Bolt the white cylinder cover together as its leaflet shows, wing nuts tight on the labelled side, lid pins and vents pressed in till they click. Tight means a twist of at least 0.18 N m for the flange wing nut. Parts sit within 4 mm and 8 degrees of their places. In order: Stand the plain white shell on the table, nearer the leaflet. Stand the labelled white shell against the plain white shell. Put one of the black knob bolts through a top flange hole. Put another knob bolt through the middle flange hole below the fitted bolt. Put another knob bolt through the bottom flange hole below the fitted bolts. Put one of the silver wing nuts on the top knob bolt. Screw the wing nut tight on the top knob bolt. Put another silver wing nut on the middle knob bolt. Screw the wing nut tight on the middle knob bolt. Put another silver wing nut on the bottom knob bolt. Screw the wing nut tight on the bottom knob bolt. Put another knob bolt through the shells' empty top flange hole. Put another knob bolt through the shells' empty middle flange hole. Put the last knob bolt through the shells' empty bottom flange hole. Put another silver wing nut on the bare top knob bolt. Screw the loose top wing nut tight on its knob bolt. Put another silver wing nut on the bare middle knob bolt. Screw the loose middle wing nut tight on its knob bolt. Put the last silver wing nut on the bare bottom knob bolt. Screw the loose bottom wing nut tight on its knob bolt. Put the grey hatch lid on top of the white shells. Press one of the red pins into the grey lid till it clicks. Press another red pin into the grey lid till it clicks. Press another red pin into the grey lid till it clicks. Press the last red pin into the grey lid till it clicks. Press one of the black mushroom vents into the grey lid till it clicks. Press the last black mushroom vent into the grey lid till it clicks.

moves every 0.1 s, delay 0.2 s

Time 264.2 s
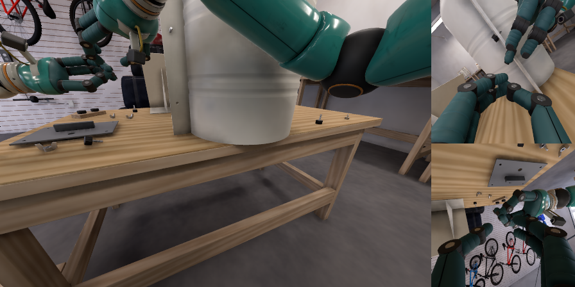C523 R444488335426541554435480426030t500476645i512523646m488524646e555496311 L434498345592492538534563430000t500501641i512499644m488501644e364488251 E498523

R492499488498517520500m500497501 L496513489484480493500t500526504i500476503m500479503
R493499487498520524500t500503499m500499500 L495513488480478495500i500484501m500483502
R497500488499521525500t500510497i500493498m500494498 L495513487476479498500i500493500
R501501491499521525500t500502500i500498500m500498500 L496512488474480501500
R506503495498521525500t500507498i500494499m500493499e477528467 L496512490473482504500
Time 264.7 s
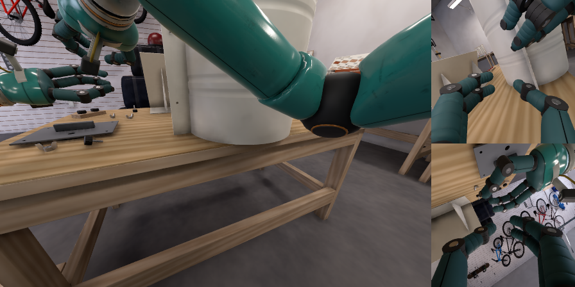C523 R440487330433521571428456446021t500481645i512518646m488520646e543512302 L432504340574497567562540433034t500527645i512475646m488478646e361487234 E498523

R511504498498521525500t500495502i500503501m500501501e481522470 L496511491472484506500
R516505500499521524500m500502501e484519472 L496510492473486508500m500499500
R520505503499521524500e486515474 L497510494474487509500
R525507506498521524500e489513477 L498510495474489509500
R530509509498521524500e492511481 L498509495474491509500
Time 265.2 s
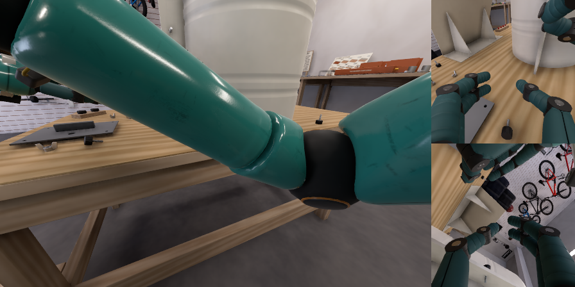C523 R446488328462499592442422475016t500483645i512516646m488516646e532527284 L428511334547540578581514444040t500529645i512472646m488473647e359465231 E498523

R536510512498521525500e496509484 L496509495473492510500
R540510514498521525500e498507487 L496509495471492511500
R538511515498518521500 L497509495470493512500
R534510514499515518500 L497510495469494512500
R525507511499511513500 L497509496472496510500
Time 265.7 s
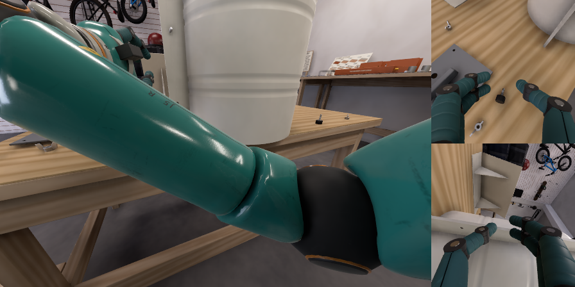C523 R464493334503495600479402496019t500481645i512518646m488518647e528532274 L426517331523582553589504455040t500529645i512472646m488472647e365449246 E498523

R516504507499507508500 L497507497476497508500
R508502503499504504500 L497506497482498506500
R503501501 L499504498489499504500
L499502499495500502500
L499501500498500501500
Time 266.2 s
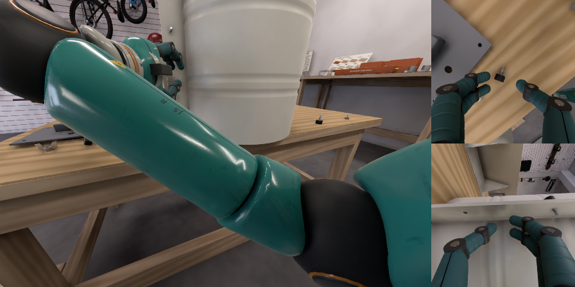C523 R477497339521500598500400500019t500481645i512518646m488518647e528534272 L424521327506599509592498461040t500529645i512472646m488472647e378438266 E498523

hold
hold
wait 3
R499500500
hold
hold
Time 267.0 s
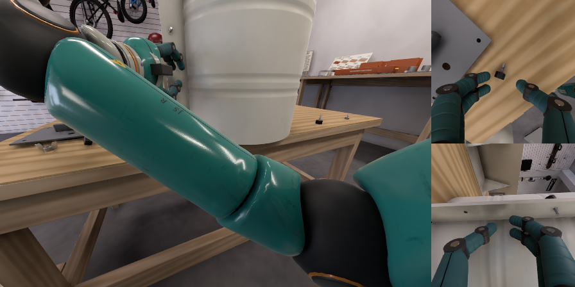C523 R477497339522500598500400500019t500481645i512518646m488518647e528534272 L423522327504600504592498461040t500529645i512472646m488472647e380438268 E498523

hold
L499503499t500499500i500501500m500502500
L498506498500499501500t500491498i500507498m500507498
L496510497t500497500i500502500m500503500
L495512497499498501500t500490497i500508498m500508498
L496513498t500503501i500498501m500498501
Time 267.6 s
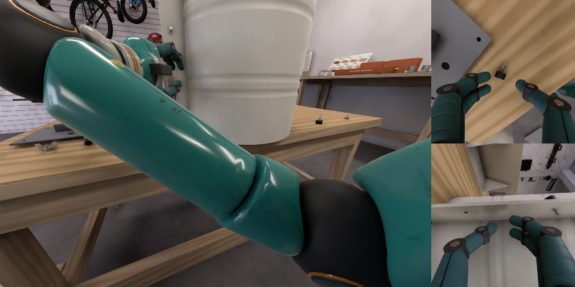C523 R477497339522500598500400500019t500481645i512518646m488518647e528534272 L423523326503600504592499461036t500527645i512474646m488474646e380438268 E498523

L499514500
L500514500
L500512500
L500509500
L500507500m500499500
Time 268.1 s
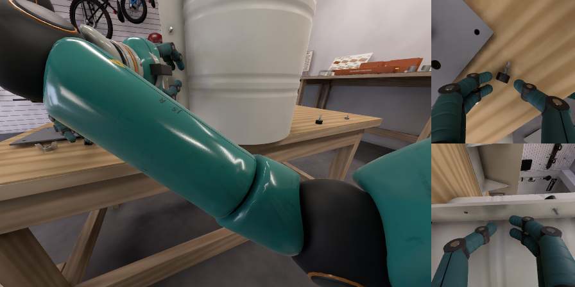C523 R477497339522500598500400500019t500481645i512518646m488518647e528534272 L421531326502600503593499463034t500526645i512475646m488475647e381439270 E498523

hold
R500500501
Lm500498501
hold
Lt500496500i500504500m500502501
L500501500i500505500m500503501
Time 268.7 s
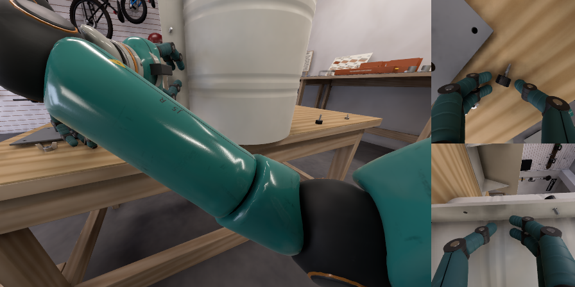C523 R477497339522500598500400500019t500481645i512518646m488518647e528534272 L421533326501600503593500463035t500527645i512474646m488475646e381439271 E498523

L500499500t500496500
Lt500496500i500505500m500504500
Lt500496500i500505500m500505500
Lt500496500i500505500m500505500
Lt500496500i500505500m500504500
Lt500496500i500505500m500505500
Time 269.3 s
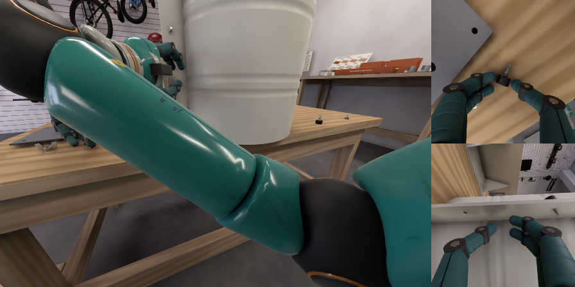C523 R477497339522500598500400500019t500481645i512518646m488518647e528534272 L421533326502600503593499463024t500521645i512481646m488479646e381439271 E498523

Lt500501500i500499500m500505500
Lt500501500i500499500m500505500
Lm500505500
Lm500505500
Lm500505500
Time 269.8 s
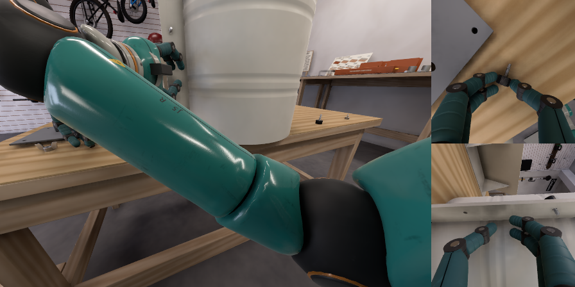C523 R477497339522500598500400500019t500481645i512518646m488518647e528534272 L421533326502600503593499463017t500519645i512483647m488486646e381439271 E498523

L500498500m500505500
L500495500m500505500
L500491500t500499500i500502500m500501500
L500486500t500487495i500511496m500508496
L500481500t500476489i500520492m500516491
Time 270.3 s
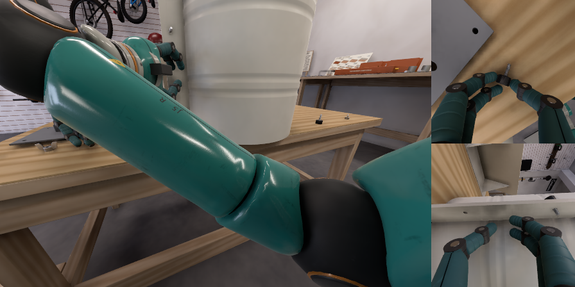C523 R477497339522500598500400500019t500481645i512518646m488518647e528534272 L421532326502600503593499463014t500519645i512483647m488493647e381439270 E498523

L500477500t500471484i500525488m500521488
L500480500i500527487m500513493
L500487500t500477488i500530486m500509495
L500494500
hold
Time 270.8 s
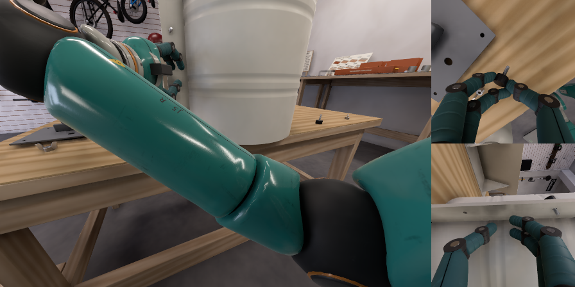C523 R477497339522500598500400500019t500481645i512518646m488518647e528534272 L421522325502600503593499463001t500512643i512482647m488506640e379437267 E498523

hold
L501498496502502498500
L502495492505504495500
L504491485510506491500
L506489480513510487500i500531485
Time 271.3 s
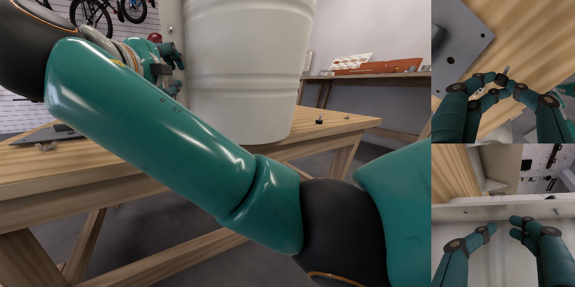C523 R477497339522501598500400500019t500481645i512518646m488518647e528534272 L422520325503600504592498462001t500512643i512482647m488506640e378437265 E498523

L506487476516513483500
L505486475518515481500
L502487478518517481500e479539439
L500489483517517483500e489534449
L498492488516517484500e494536459
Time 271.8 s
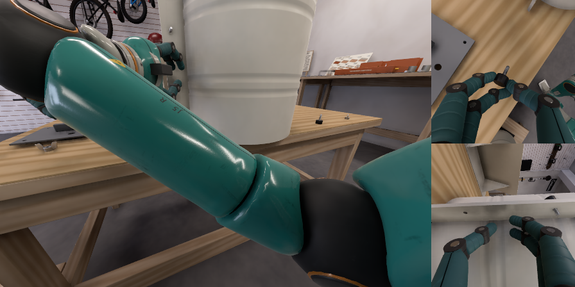C523 R477497339521500598500400500019t500481645i512518646m488518647e528534272 L425514314532591526581488442001t500512643i512482647m488507640e362453240 E498523

L496493494516517485500e498535470
L494496499516517486500
L493498504515517487500
L493500510515519488500
L493502516516520488500
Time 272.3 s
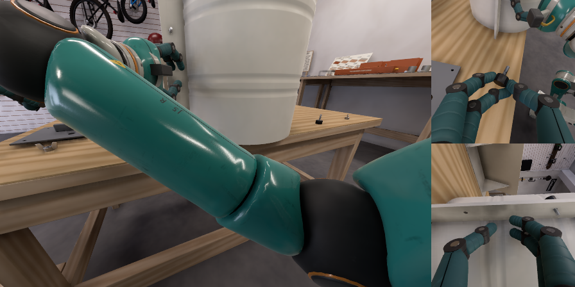C523 R477497339522500598500400500019t500481645i512518646m488518647e528534272 L425509309567566535554490416001t500512643i512482647m488507640e359471219 E498523

L495504523516519488500
L497505529516519489500
L501506532515518491500t500478489i500532484
L506506532514516493500
L511507535514515494500
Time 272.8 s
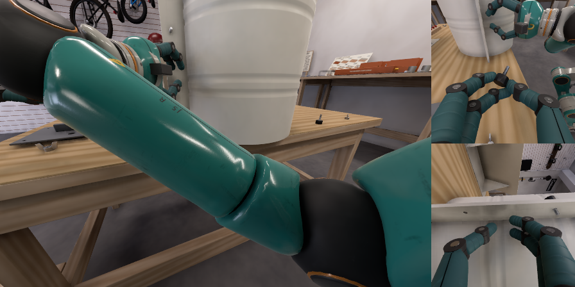C523 R477497339522501598500400501019t500481645i512518646m488518647e528534272 L423509319590538521520509402001t500512643i512482647m488507640e361488232 E498523

L518507538514516495500e526521559
L526507541514517496500e534516565
L533506541515516498500e541512565
L540505540515516499500
L545504537514516500500
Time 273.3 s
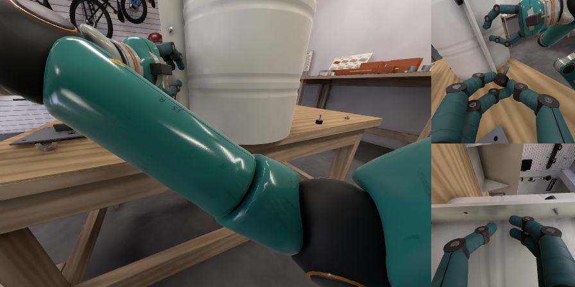C523 R477497339522501598500400500019t500481645i512518646m488518647e528534272 L431513338597523498490534406001t500512643i512482647m488507640e374501264 E498523

L547503534514515501500
L546502529513514502500
L542501523511512502500
L534500515508509502500
L524500509506506502500
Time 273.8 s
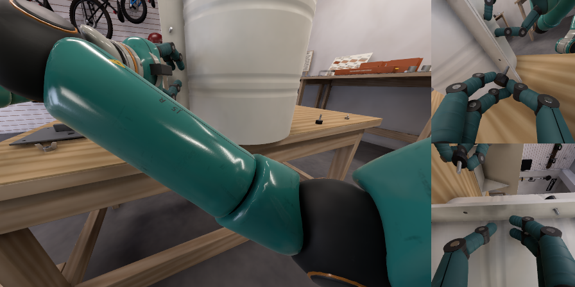C523 R477497339522500598500400500019t500481645i512518646m488518647e528534272 L455516357593526475464557426001t500512644i512482647m488507640e404498297 E498523

L514501504503503501500
L507500501501502500500i500533483m500509495
L502500500
L501500501501500501500
hold
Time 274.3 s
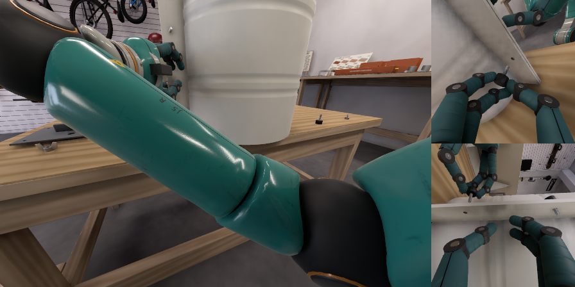C523 R477497339522500598500400500019t500481645i512518646m488518647e528534272 L467516361590530467455562436001t500512644i512482647m488507640e418492306 E498523

hold
R499501502501500500500 L500503499501496499500
R498502504502500500500 L502506497502492499500
R497502505 L502506496501492499500
R498502505501500500500 L504503495501494499500e480515484
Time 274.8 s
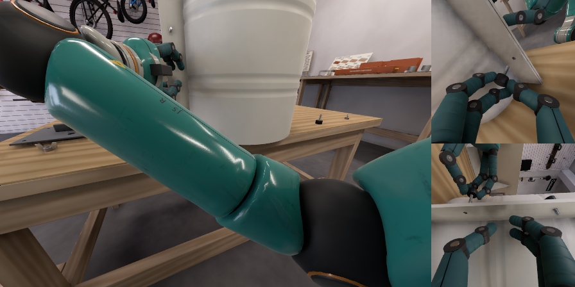C523 R477497340522500598500400500019t500481645i512518646m488518647e528534272 L468517361590531469456563436000t500512644i512482647m488507640e416494304 E498523

R498501504 L504502494501496500500
R498500503 L504501493
L504499493
L504500493
L503500495
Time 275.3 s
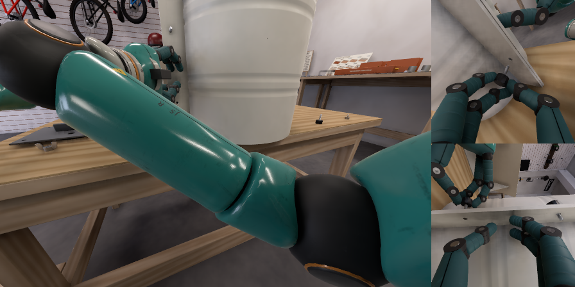C523 R475497342522498598500400498019t500481645i512518646m488518647e528533273 L470518358593531479463565433000t500512644i512482647m488507640e406502297 E498523

L503500495500501499500t500479490i500534482
hold
Ri500501501
hold
hold
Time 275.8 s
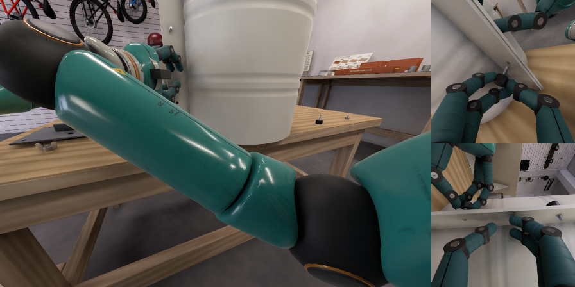C523 R476497342522498598500400498019t500481645i512517646m488518647e528533273 L470518356593531479464565433000t500512644i512482647m488507640e404503295 E498523

L504501496498501499500
Ri500501502 L505502496497500498500
Ri500502502 L506502495
L507501493499501499500
L507500492
L508500491t500474485i500529487
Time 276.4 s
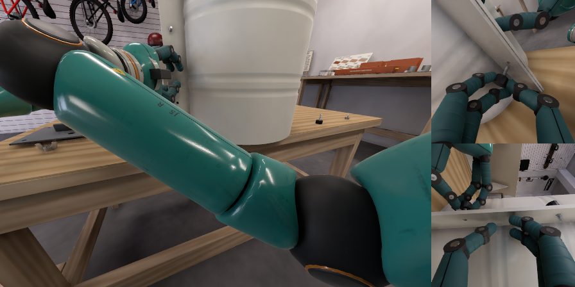C523 R476497341522498598501400498019t500481646i512517646m488518647e528533273 L471519356594528480466564431000t500512644i512482647m488507640e405504294 E498523

Ri500503502 L508500491
Ri500504502 L509500491
hold
R498501505 Lt500479488
hold
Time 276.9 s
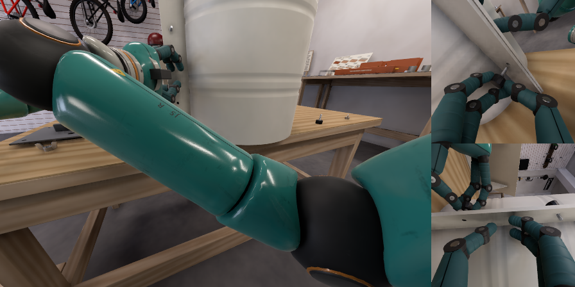C523 R476497341522498597501400497019t500481646i512517646m488518647e528534272 L472519355594528480466563430000t500508642i512478648m488506641e403506293 E498523

Ri500505503
L507500494
L505500495
Ri500506503 L503500497500501500500
L502500499500500500500
Ri500506503 L501500500499498499500
L503501498497496498500
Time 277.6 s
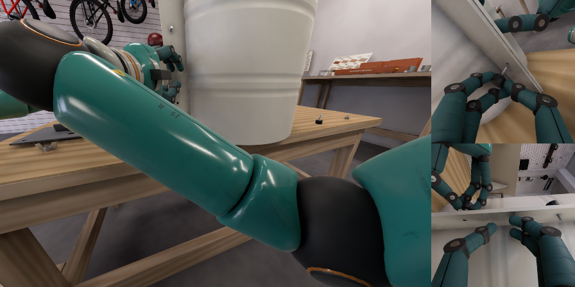C523 R476497341522498598501400497019t500481646i512517646m488518647e528534272 L471519355594528481467563430000t500508642i512478648m488506641e403506293 E498523

L505502494496494498500
L506503492496494498500
Ri500506503 L506502492497496497500
L506501493498498498500
L507501494
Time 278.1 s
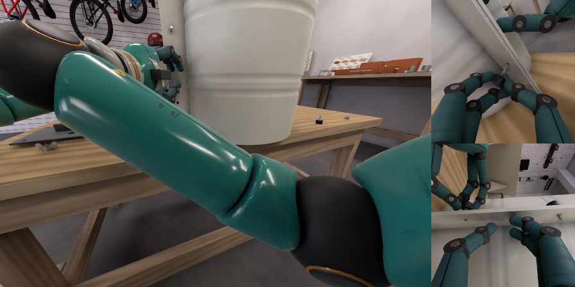C523 R476497341522498598501400498019t500481646i512518647m488518647e528533272 L471519355596524490477560424000t500508642i512478648m488506641e400509289 E498523

L507501494
hold
L506500494500503500500
Ri500507502 L505499495500504501500
L503498497500505501500
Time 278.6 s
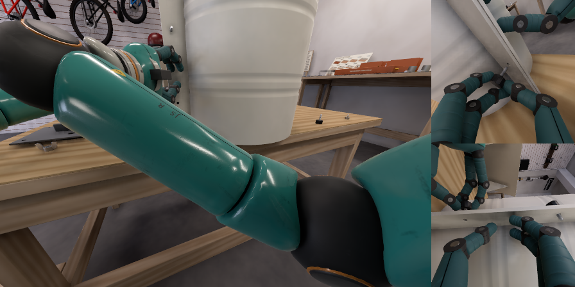C523 R476497341522498598501400498019t500481646i512517647m488518647e528534272 L471520355597523491479559422000t500508642i512478648m488506641e399510287 E498523

L501497498501507502500
L499496500501508502500
L497496501501508502500
L496496502501508502500
L496496501500506502500
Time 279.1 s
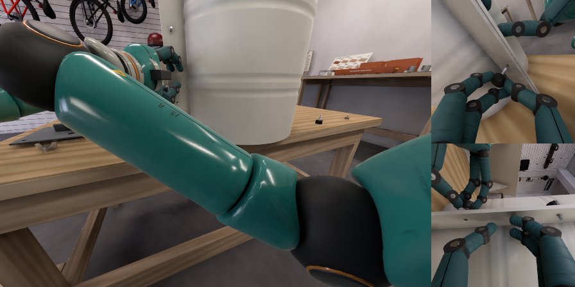C523 R476498342522498598500400498019t500481646i512518647m488518647e528533273 L470518355595526482470559425000t500508642i512478648m488506641e401507291 E498523

L497497501500504502500
hold
Ri500503501 Lt500477486m500510494
L500500500500501500500
Ri500502501
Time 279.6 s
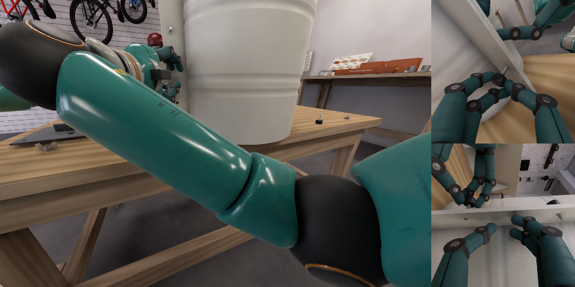C523 R476497342522498598500400498021t500481646i512521648m488518647e528533273 L468517355593528475463559428000t500509643i512479648m488506641e405502296 E498523

Ri500501501
Ri500501500 L500500501
Ri500501500 L500501503499503500500
Ri500500499 L500501504498506499500
Ri500499500 L501501505498506499500
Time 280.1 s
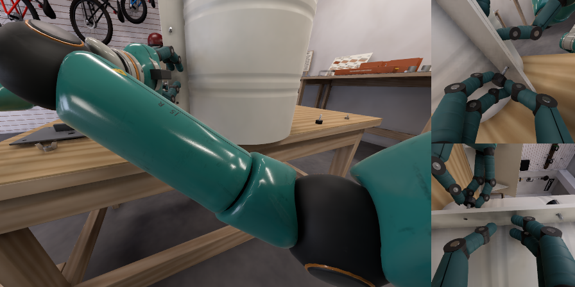C523 R476497342522498598500400498021t500481646i512521648m488518647e528533273 L468517356592528474462558428000t500508642i512479648m488506641e405502296 E498523

Ri500499500 L501501504499506499500
Ri500498500
hold
hold
Ri500498499 L500501499500500501500
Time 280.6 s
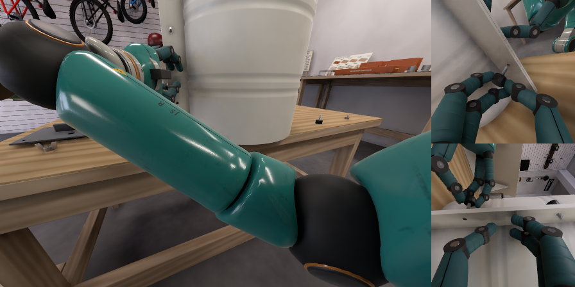C523 R476497342522498598500400498020t500481646i512520647m488518647e528533273 L468517357590526465457558431000t500508642i512479648m488506641e415496303 E498523

L500501498
Ri500498499 L501500497
L501499496
Ri500499500 L501500496
L501500497
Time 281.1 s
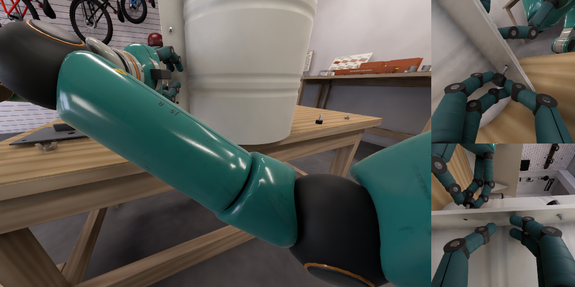C523 R476497342522498598500400498019t500481646i512518646m488518647e528533273 L468517356590527465456557431000t500508642i512479648m488506641e413497302 E498523

Ri500500501
hold
Ri500501500
hold
L500500499
L501500497
L502500495
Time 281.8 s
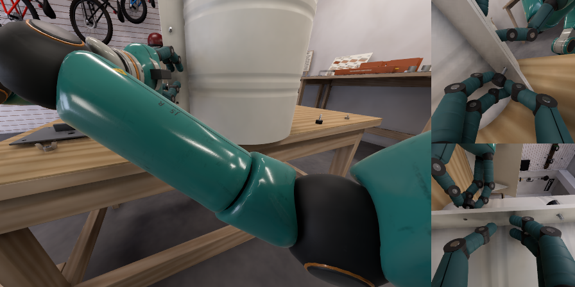C523 R476497342522498598500400498019t500481646i512518646m488518647e528533273 L469517355590527465456557431000t500508642i512479648m488506641e412499301 E498523

L503500494
L502500494
L501500496
hold
hold
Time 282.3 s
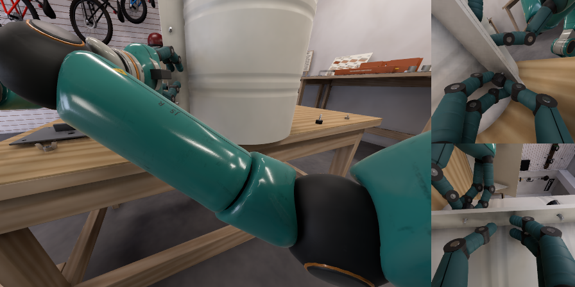C523 R476497342522498598500400498019t500481646i512518646m488518647e528533273 L470517352590527465456557431000t500508642i512479648m488506641e409501299 E498523

Lt500482490i500525491m500508496
Lt500494497i500509498m500503499
Lt500501500i500499500m500499500
Lt500502500i500498500m500498500
Lt500503500i500497499m500497500
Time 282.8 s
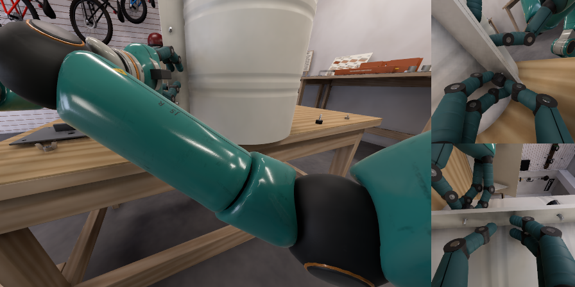C523 R476497342522498598500400498019t500481646i512518646m488518647e528533273 L470517352590527465456557431001t500509643i512478649m488506641e409501298 E498523

Lt500504500i500497499m500496500
Lt500509502i500495499m500481504
Lt500510503i500498499m500480505
Lt500512504i500502499m500480505
Lt500513504i500506499
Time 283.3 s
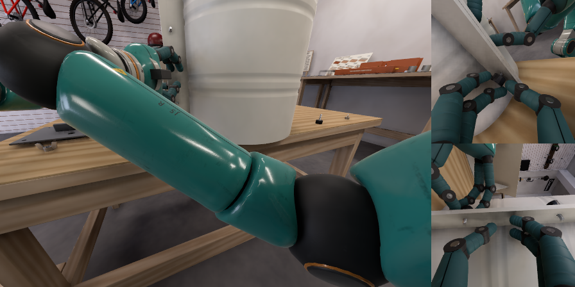C523 R476497342522498598500400498019t500481646i512518646m488518647e528533273 L470517352590527465456557431012t500512642i512472648m488495643e409501298 E498523

Ri500500501 Lt500514503m500493501
Lt500515504
Lt500516504
L501501498t500516504
Ri500501501 Lt500517504
